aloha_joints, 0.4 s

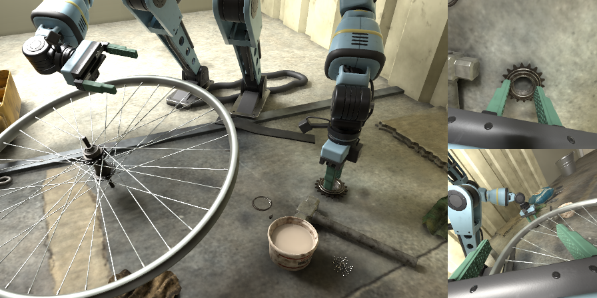R joints 39 14 -11 76 100 -87 84, 378 -93 257, -11 99 -7, 94 8 -32, 110. L joints 30 20 1 71 24 -55 68, 315 418 37, 0 1 -100, -97 24 1, 40. Torso joints 22. Camera 1023 417 619, -74 -29 -60, -37 93 0
[0.521, 0.357, 0.010, 1.233, 0.417, -0.954, 1.181, 0.37, 0.686, 0.249, -0.197, 1.321, 1.752, -1.517, 1.465, 1.00, 0.022]

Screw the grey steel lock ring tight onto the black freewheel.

[0.548, 0.162, 0.294, 1.236, 0.256, -1.016, 1.824, 0.37, 0.687, 0.248, -0.197, 1.320, 1.752, -1.517, 1.464, 1.00, 0.022]
